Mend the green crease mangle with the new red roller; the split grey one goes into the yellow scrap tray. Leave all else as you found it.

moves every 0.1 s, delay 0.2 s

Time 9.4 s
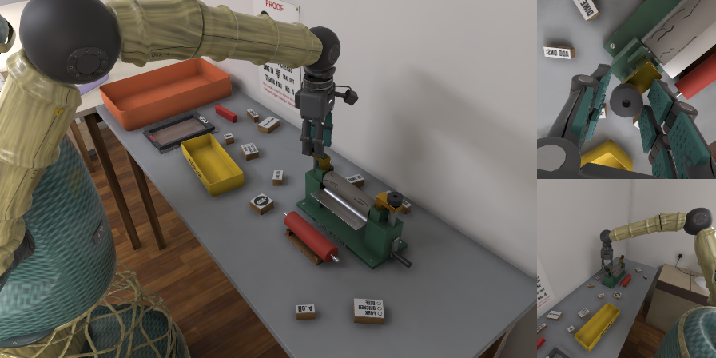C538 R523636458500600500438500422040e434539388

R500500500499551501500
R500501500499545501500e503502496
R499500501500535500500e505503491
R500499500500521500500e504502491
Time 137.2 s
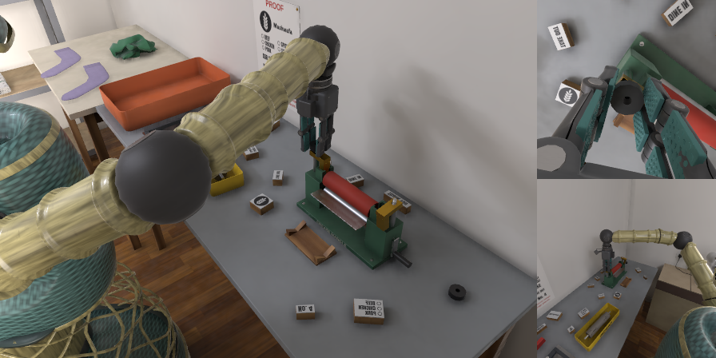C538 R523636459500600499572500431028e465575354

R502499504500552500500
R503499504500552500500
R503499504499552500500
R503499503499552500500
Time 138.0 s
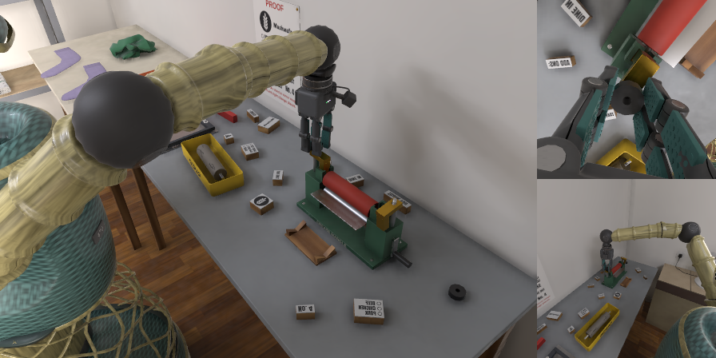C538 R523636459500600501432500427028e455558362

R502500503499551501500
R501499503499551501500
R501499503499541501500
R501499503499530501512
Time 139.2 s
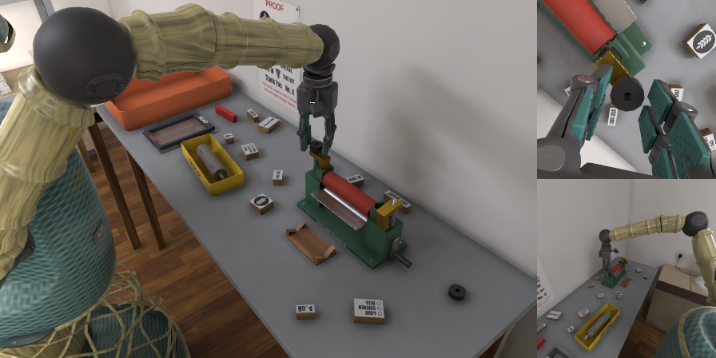C538 R523635460500600500406500534040e443545376

R500500500501449500500
R500500499500448499500
R499500500500449499500
R499500500501449500500
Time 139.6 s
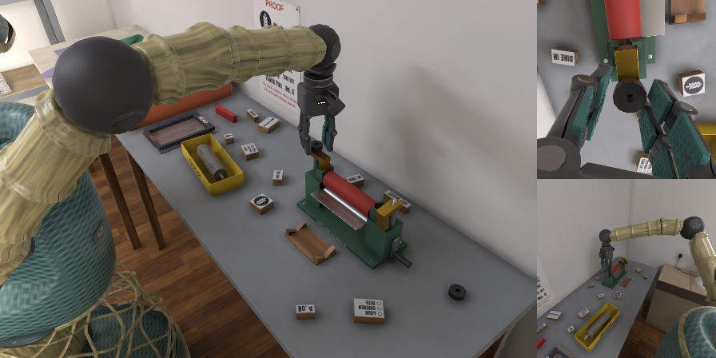C538 R523635459500600500408500461040e452555366

R500501500501448500500
R501501500501448499500
R500500500500448499500
R500500500500448500500
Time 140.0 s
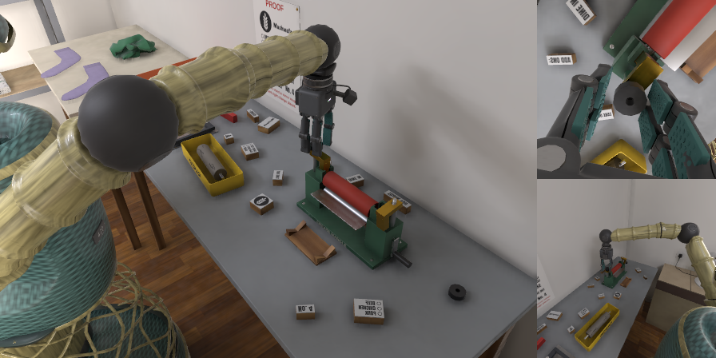C538 R523635459500600500453500412040e457562360

R500500500501448500500
R500500500501449499500
R499500500500448499500
R499500500500448500500
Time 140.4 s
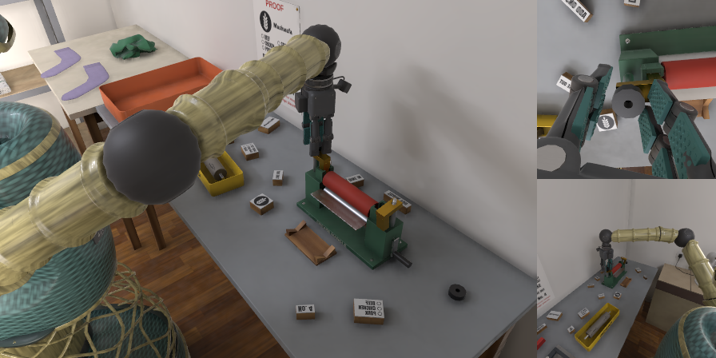C538 R523636459500600500530500405040e463571356

R500500500500448500500
R500500500501448500500
R500500501501448500500
R500501500500448499500
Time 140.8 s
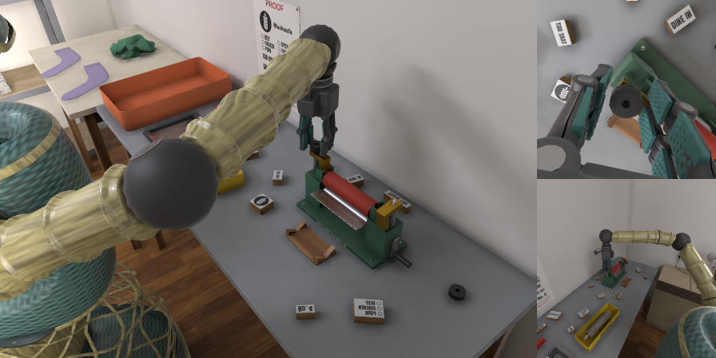C538 R523635459500600500589500454040e467579353

R500501500500448499500
R499500500501449500500
R500500501501448500500
R500500500500448499500
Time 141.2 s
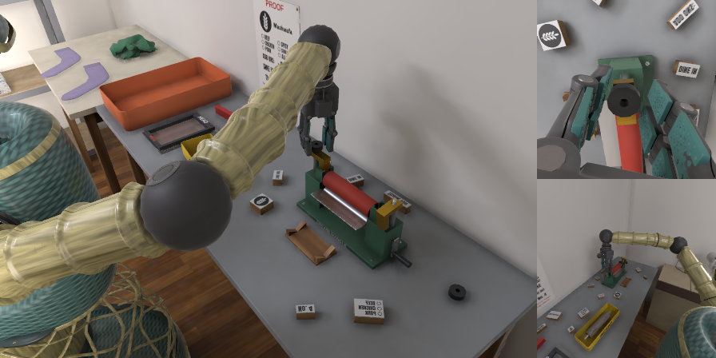C538 R523635459500600500595500531040e471587352

R499500500500448499500
R500500500500448500500
R501500500501449500500
R500500501501450500500
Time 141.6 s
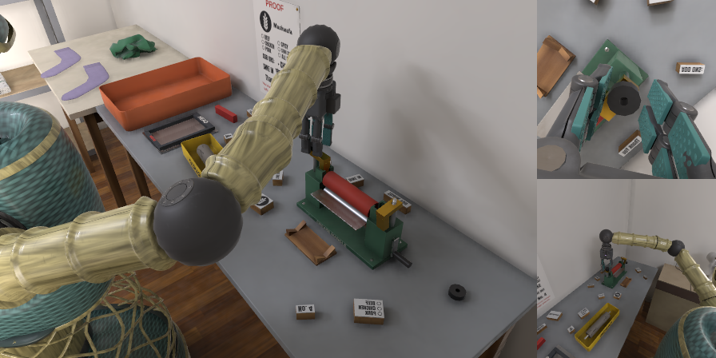C538 R523635460500600500544500590040e474594351

R499500500500459499500
R500500500500471499500
R499500500500484500500
hold
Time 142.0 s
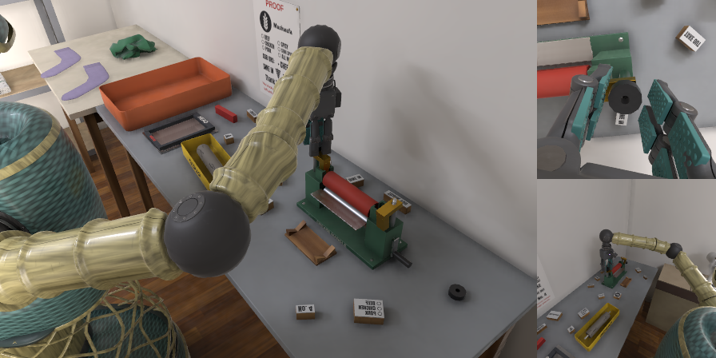C538 R523635460500600500475500597040e475599351

hold
R500500501500501500480
hold
R500500500500500500500
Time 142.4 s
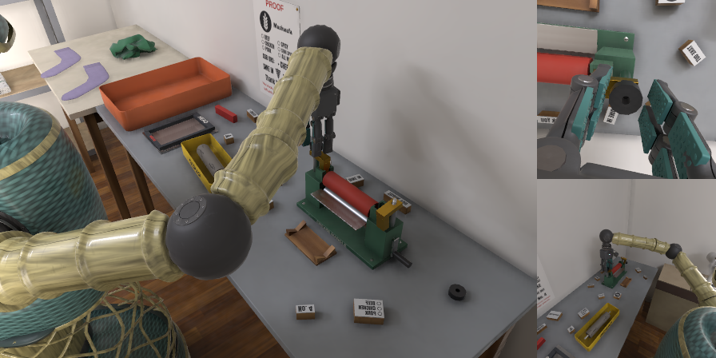C538 R523635459500600500461500592040e476600351

hold
hold
hold
R499500502500511500500
R499500502500524500500
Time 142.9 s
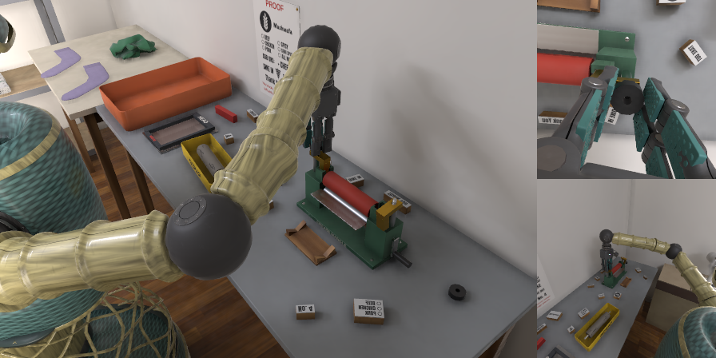C538 R523636459500600500461500592029e476600351

R499500502500536500500
R499500502500547501500
R499500502499552501500
R499500503499552501500
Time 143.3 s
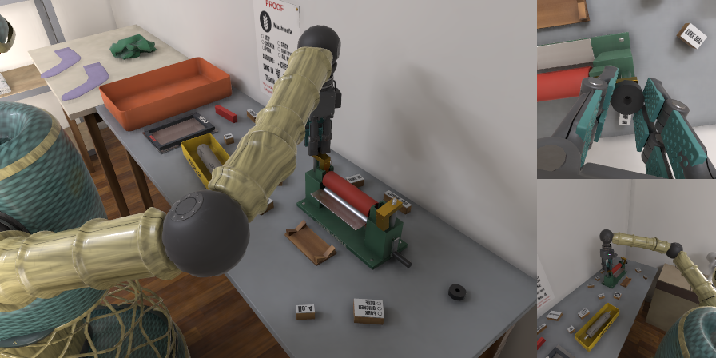C538 R523636459500600500492500600029e475597351

R499500503499552501500e495488502
R500500503500553501500
R500500503500553501500
R500500504500553500500
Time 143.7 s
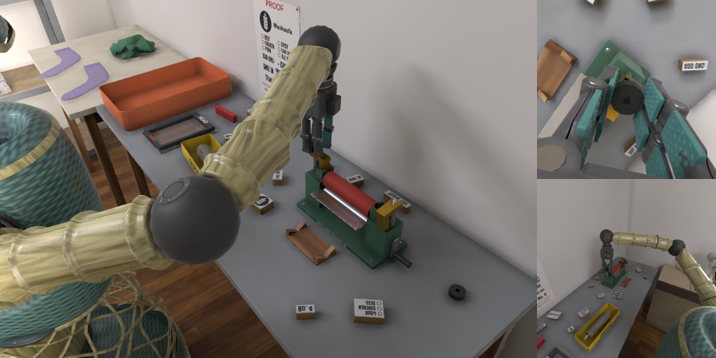C538 R523636459500600500565500576029e472591351

R500499504499552501500
R501499504499553501500
R501499504500553500500
R501499504500553500500
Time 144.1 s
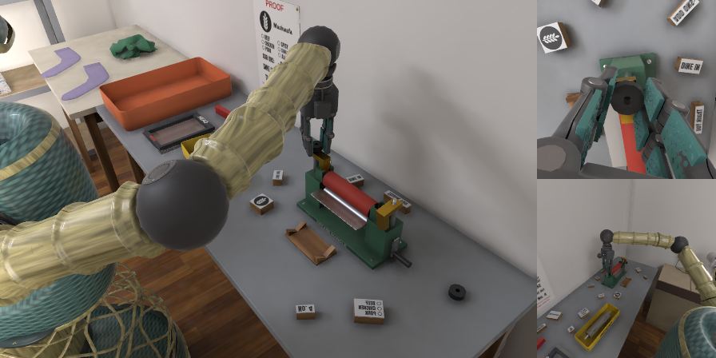C538 R523636458500600500600500508029e469584352

R502499504500552500500e493485506
R502499504500553500500
R502499504500553500500
R502500504500553500500
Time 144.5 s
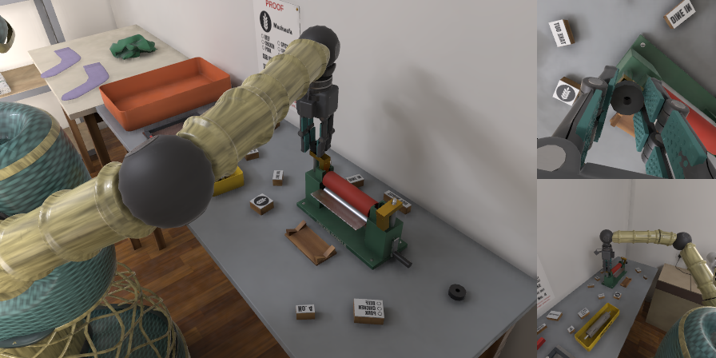C538 R523636459500600499576500434028e466577354

R502500504500552500500
R502499504500553499500
R502500503499553499500
R502500503499553500500
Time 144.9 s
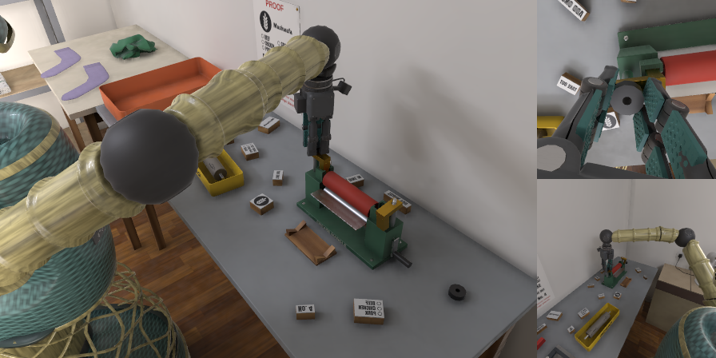C538 R523636459499600500507500400028e461568357

R502500503499552500500
R502500503499552500500
R502500503499553500500
R502500503499553500500
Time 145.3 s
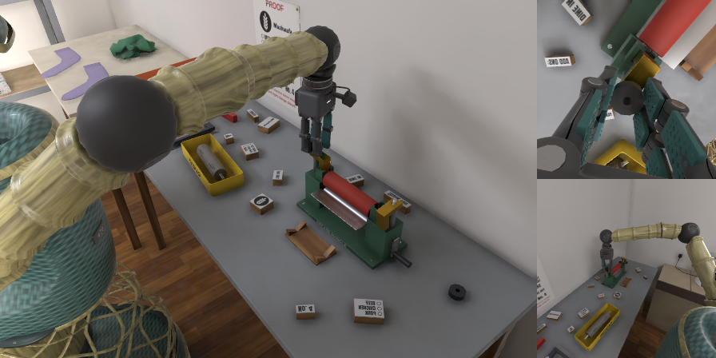C538 R523636459499600500434500425028e455559362

R501500503499552500500
R501500503499551500500
R501499503499542501500
R501499503500530501512
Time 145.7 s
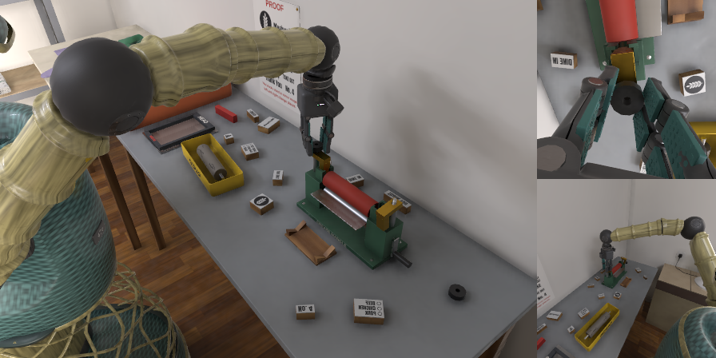C538 R523636459500600500400500503028e446548372

R501499503500516500500
R501499502500506500500
hold
R500500499500499500500
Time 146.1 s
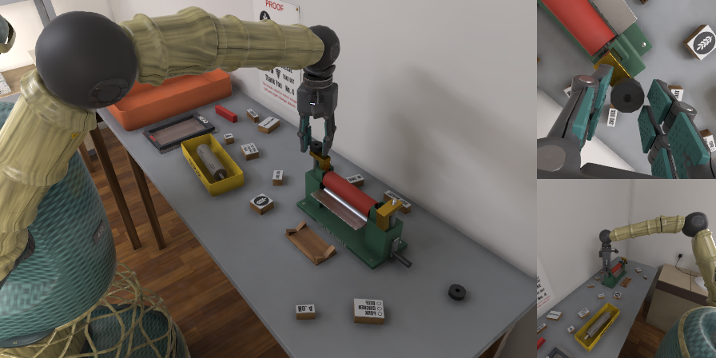C538 R523636460500600500408500539041e444546376

R499500500500489500500
R499500500500477500500
R500500499500464500500
R500500500501454500500
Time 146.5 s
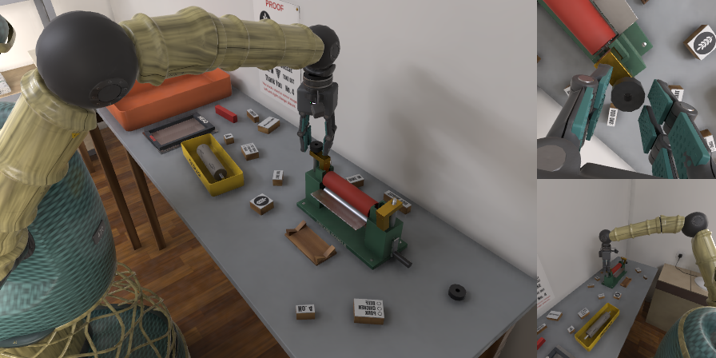C538 R523636460500600500406500533041e444546375

R500500500501449499500
R500500499500448499500
R500500500500448500500
R500501500500448500500
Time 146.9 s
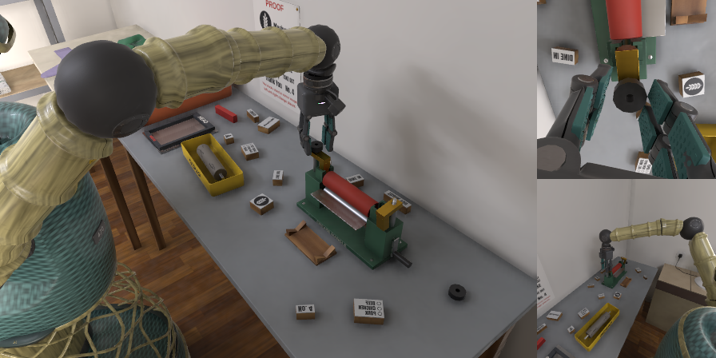C538 R523636460500600500405500469041e451553367

R500501500501449500500
R499500500501448499500
R500500500501448499500
R500500500500449500500
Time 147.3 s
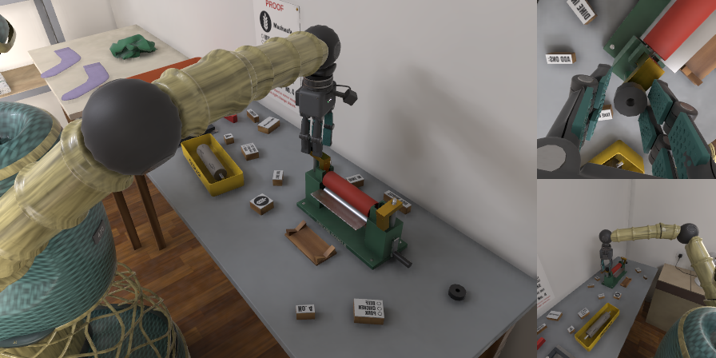C538 R523636459500600500455500411041e458563360

R500500500500448500500
R499500501501448500500
R499500500501448499500
R500500499500448499500
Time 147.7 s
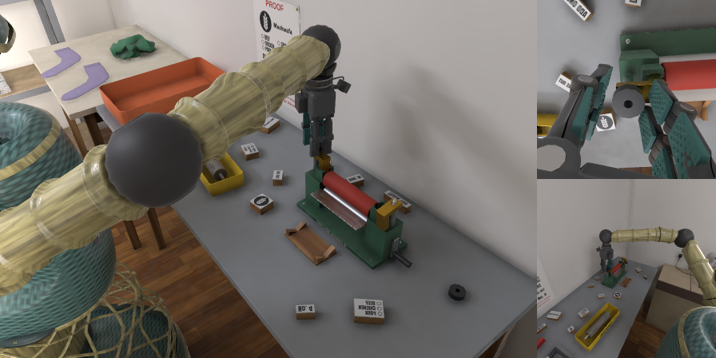C538 R523636460500600500542500409041e465574355

R500500500500449500500
R500500501501448500500
R500501500501448500500
R500500500500448499500
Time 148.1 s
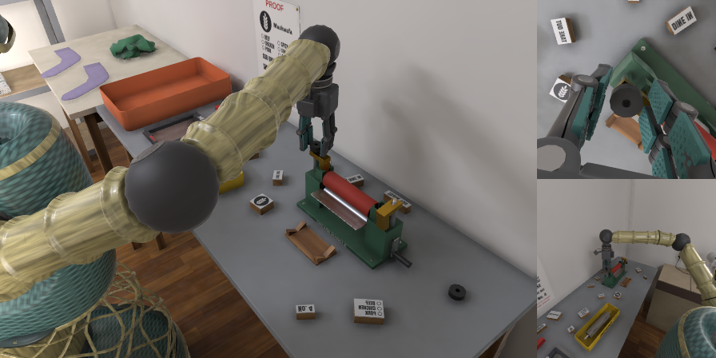C538 R523636460500600500594500466041e469582352

R500500501500448499500
R500500500500448500500
R500500500501449500500
R499501500501448500500
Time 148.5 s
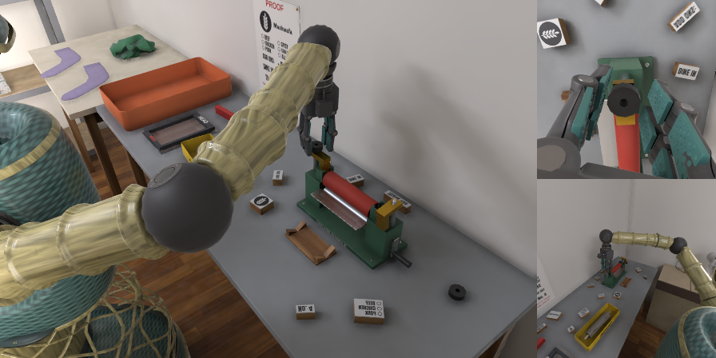C538 R523636460500600500590500543041e472590352

R499500500500448499500
R500500500500448499500
R500500500501448500500
R500500500501449500500
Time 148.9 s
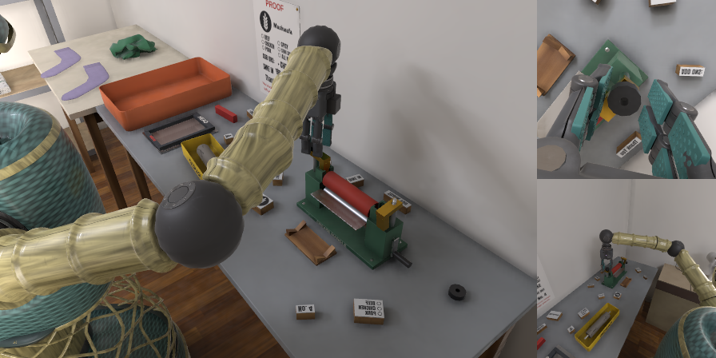C538 R523636459500600500542500591041e474594351

R500500500500459499500
R500500501500471499500
R499500501500485500500
R500500500500495500500
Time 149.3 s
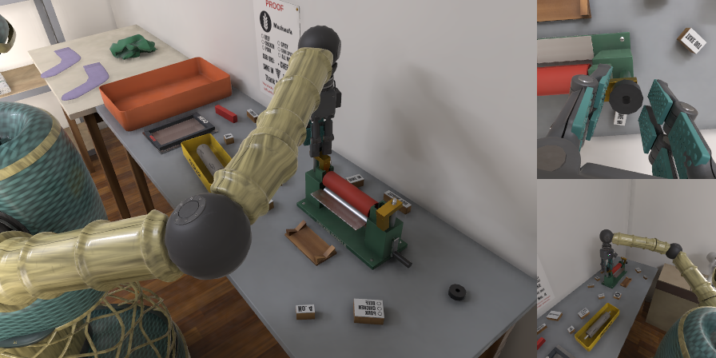C538 R523636459500600500472500596041e476599351

hold
R500500500500500500480
R500500500
hold
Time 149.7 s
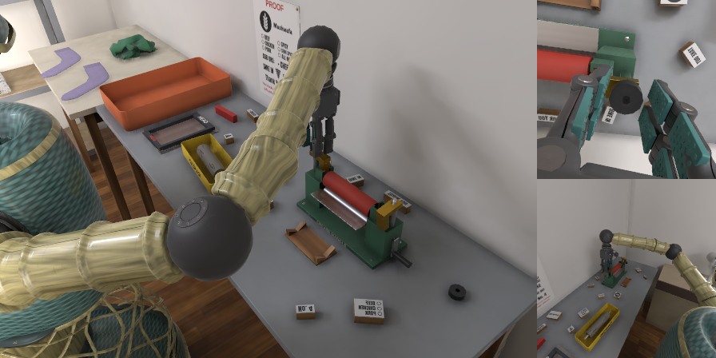C538 R523636459500600500458500591041e476600351

hold
hold
hold
R499500501500511500500
R499500502500524500500
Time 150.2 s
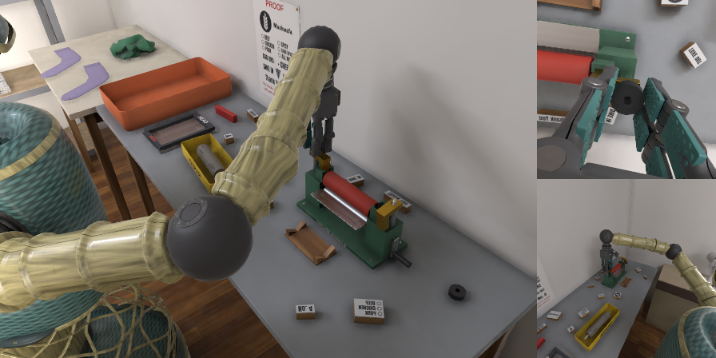C538 R523636459500600500458500591029e476600351

R499500502500537501500
R499500502499548501500
R499500502499552501500
R499500503499552500500e495487501
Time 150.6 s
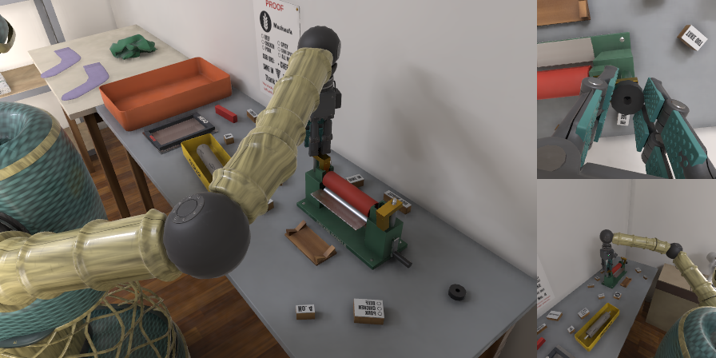C538 R523636459500600500490500600029e475598351

R499500503499552500500
R500499503500553501500
R500499503500553501500
R500499504500553501500
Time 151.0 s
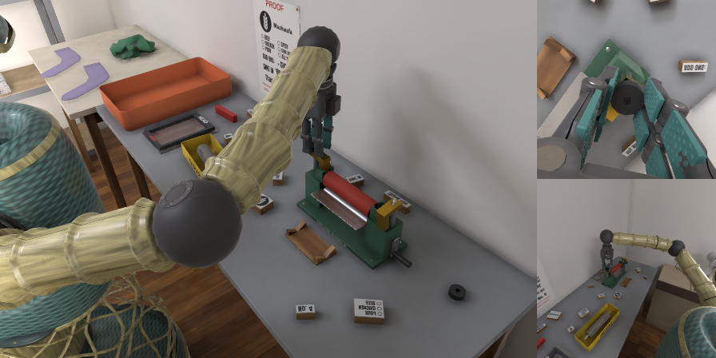C538 R523636459501600500563500578028e473592351

R500499504500553501500e495486505
R501499504500553501500
R501499504500553501500
R501499504500553501500
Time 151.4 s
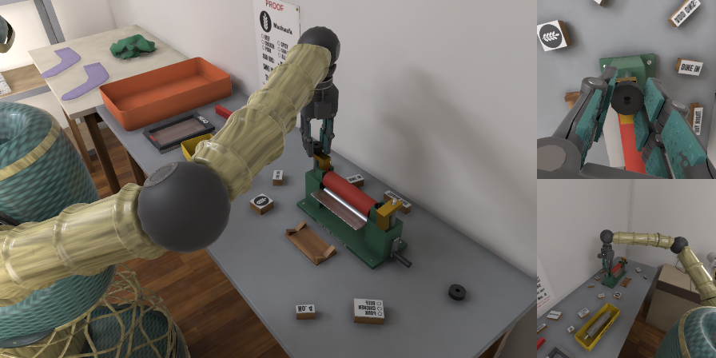C538 R523636459500600500600500510028e470585351

R502499504500553501500
R502499504500553500500
R502499504500553500500
R502499504500552500500
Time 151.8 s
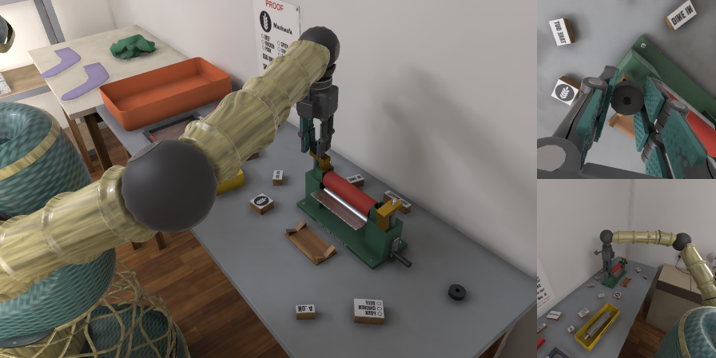C538 R523636459500600500577500436028e466577353

R502499504500553500500
R502499504500553500500
R502499503499553500500
R502499503499553500500e488481513
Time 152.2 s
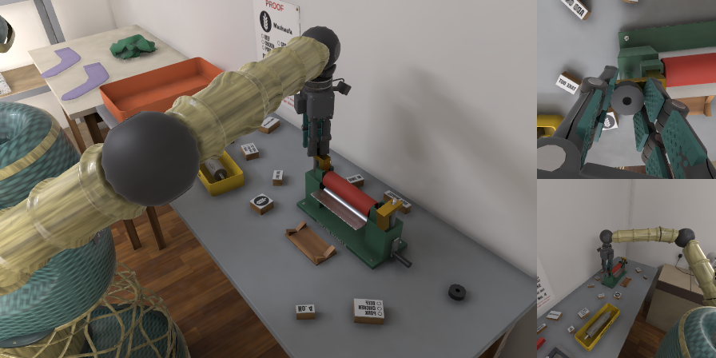C538 R523636459499600500509500400028e462569356

R502499503499553500500
R502499503499553500500
R502499503499553500490
R502499503499553500500
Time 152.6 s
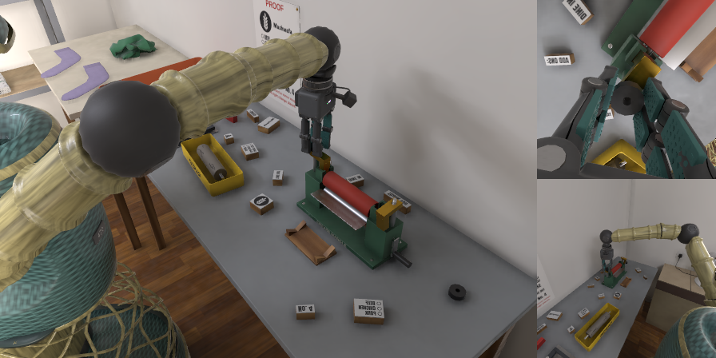C538 R523636459499600501435500424028e456561361

R501499503499553500500
R501499503499552501500
R501499503499542501500
R501499503499531501512
